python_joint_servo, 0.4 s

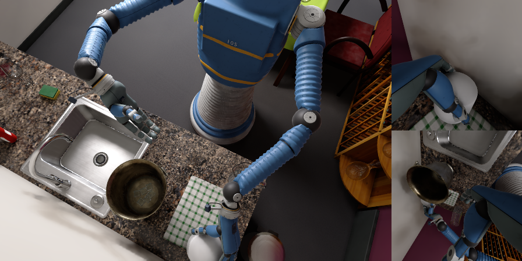R joints 77 40 126 82 111 75 -39, 787 -96 1305, 19 98 0, -4 1 -100, 154, tips 26 -42 182, 37 190 182, 7 191 183, -22 191 177. L joints 82 25 85 51 42 46 -56, 1069 311 999, 55 -37 -75, -52 -85 4, 154, tips 26 14 197, 38 -170 197, 7 -163 199, -22 -161 194. Torso joints 355. Camera 1021 230 2220, -33 -16 -93, -45 89 1
right.servo_j([1.351, 0.702, 2.190, 1.432, 1.944, 1.312, -0.684])
right.gripper.move(0.154)
right.move_thumb(0.026, -0.042, 0.182)
right.move_index(0.037, 0.190, 0.182)
right.move_middle(0.007, 0.191, 0.183)
right.move_ring(-0.022, 0.191, 0.177)
left.servo_j([1.425, 0.440, 1.484, 0.886, 0.736, 0.799, -0.978])
left.gripper.move(0.154)
left.move_thumb(0.026, 0.014, 0.197)
left.move_index(0.038, -0.170, 0.197)
left.move_middle(0.007, -0.163, 0.199)
left.move_ring(-0.022, -0.161, 0.194)
torso.move(0.355)

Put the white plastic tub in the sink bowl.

right.servo_j([1.354, 0.703, 2.191, 1.433, 1.945, 1.314, -0.681])
right.move_thumb(0.027, -0.041, 0.182)
right.move_index(0.037, 0.191, 0.182)
right.move_ring(-0.022, 0.192, 0.178)
left.servo_j([1.451, 0.476, 1.508, 0.959, 0.745, 0.852, -0.991])
left.gripper.move(0.139)
left.move_thumb(0.026, 0.003, 0.200)
left.move_index(0.037, -0.161, 0.201)
left.move_middle(0.007, -0.156, 0.200)
torso.move(0.352)
